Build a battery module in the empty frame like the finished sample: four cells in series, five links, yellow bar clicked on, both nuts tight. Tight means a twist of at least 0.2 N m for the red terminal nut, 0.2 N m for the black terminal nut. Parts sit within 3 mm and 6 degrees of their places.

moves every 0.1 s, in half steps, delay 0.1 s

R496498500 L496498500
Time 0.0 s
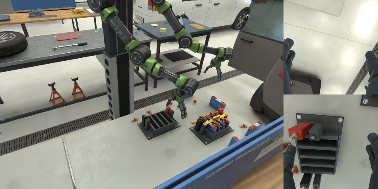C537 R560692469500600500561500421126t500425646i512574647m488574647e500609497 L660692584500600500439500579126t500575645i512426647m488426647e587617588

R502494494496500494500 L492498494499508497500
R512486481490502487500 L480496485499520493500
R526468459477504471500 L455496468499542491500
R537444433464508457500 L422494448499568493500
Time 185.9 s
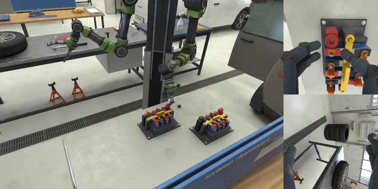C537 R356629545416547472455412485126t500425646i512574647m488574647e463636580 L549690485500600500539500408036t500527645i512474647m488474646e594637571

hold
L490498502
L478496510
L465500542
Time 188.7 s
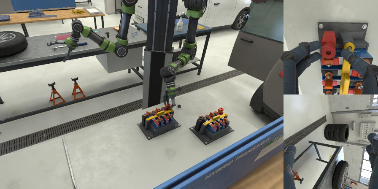C537 R356629545416547472455412485126t500425646i512574647m488574647e463636580 L552696485500600500539500408037t500528646i512474647m488474646e595636573

L504498506
hold
hold
hold
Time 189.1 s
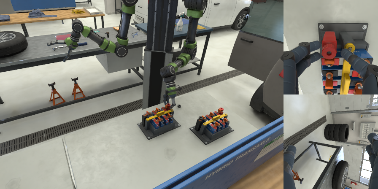C537 R356629545416547472455412485126t500425646i512574647m488574647e463636580 L552695486500600500539500408037t500528646i512474647m488474646e595636573

Lt500497500i500503500m500502500
Lt500494500i500506500m500505500
hold
Lt500494500i500506500m500505500
Lt500494500i500506500m500505500
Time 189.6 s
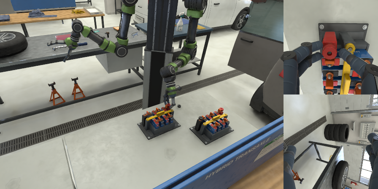C537 R356629545416547472455412485126t500425646i512574647m488574647e463636580 L552695486500600500539500408027t500522646i512479647m488478646e595636573

Lt500494500i500506500m500505500
Lt500494500i500506500m500505500
Lt500499499i500501499m500502500
Lt500488495i500510496m500508497
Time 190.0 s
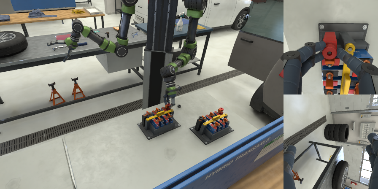C537 R356629545416547472455412485126t500425646i512574647m488574647e463636580 L552695486500600500539500408019t500518646i512483647m488482647e595636573

Lt500474486i500521490m500519492
Lt500464477i500530485m500528486
L502498501500510500500
L501496503498524499500t500466479
L501496503498536499500
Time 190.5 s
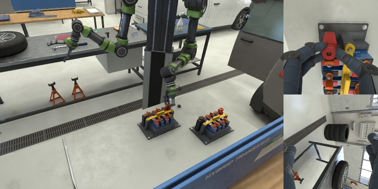C537 R356629545416547472455412485126t500425646i512574647m488574647e463636580 L552696486500600500537500407014t500515644i512484646m488483646e595636574

L501496503498542499500i500530485
L501496503500534500500
hold
hold
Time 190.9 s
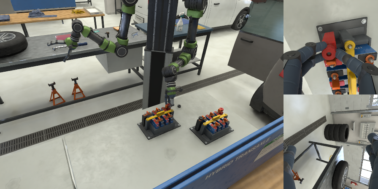C537 R356629545416547472455412485126t500425646i512574647m488574647e463636580 L552696486500600500519500402014t500515644i512485646m488484646e596636576

hold
L501496503497504501500
hold
hold
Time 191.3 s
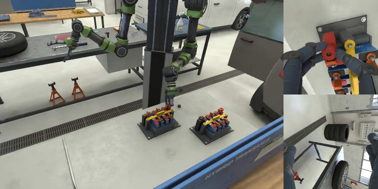C537 R356629545416547472455412485126t500425646i512574647m488574647e463636580 L552696486500600500517500401014t500515644i512485646m488483646e596636576

hold
L501496503500516500500
L503496503500530500500
L503496503500542500500
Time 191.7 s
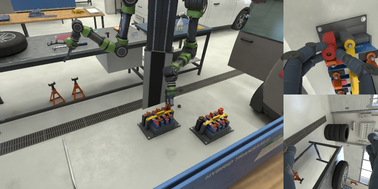C537 R356629545416547472455412485126t500425646i512574647m488574647e463636580 L552696486500600500514500401014t500515644i512485646m488484646e597636576

L503496503498544499500
L504496502498534499500
L506496502498522499500
hold
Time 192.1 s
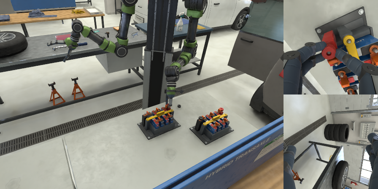C537 R356630545416547472455412485126t500425646i512574647m488574647e463636580 L552696486500600500495500400014t500515644i512484647m488485646e597636578

hold
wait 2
L506496502t500474486i500524489m500520491
L503498503t500491496i500509497m500507497
L503498503500502500500t500501500i500499500m500499500
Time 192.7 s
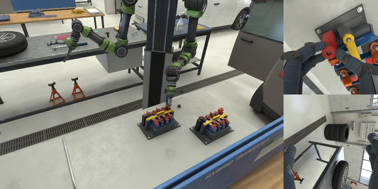C537 R356630545416547472455412485126t500425646i512574647m488574647e463636580 L552696486500600500492500400014t500515644i512483647m488485646e597635578

L503498503500498500500t500502500i500498500m500498500
L504498502500488500500t500502500i500497500m500497500
L504498502500476500500t500502500i500497500m500497500
L504498502500464500500
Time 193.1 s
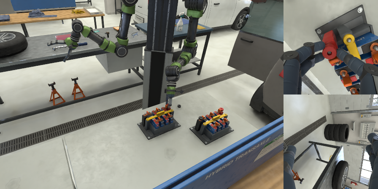C537 R356629545416547472455412485126t500425646i512574647m488574647e463636580 L552695486500600500496500400021t500519645i512481647m488481646e597636578

L504498502500458500500
L503500503500456500500
L504500502500456500500i500499500
L502500501500456500500t500502500m500499500
